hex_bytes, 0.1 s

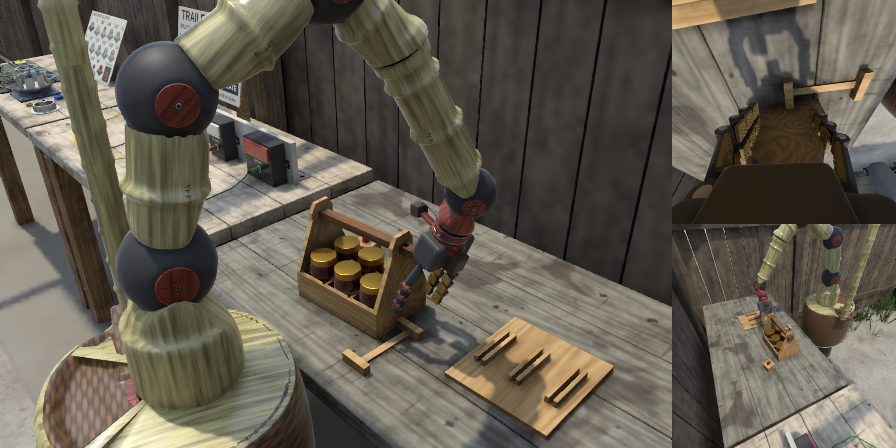R 121 691 937, -26 93 26, -80 -6 -60, 80. Camera 767, -2 49 87, 100 5 0

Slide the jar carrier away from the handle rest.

7E480881080080080064C
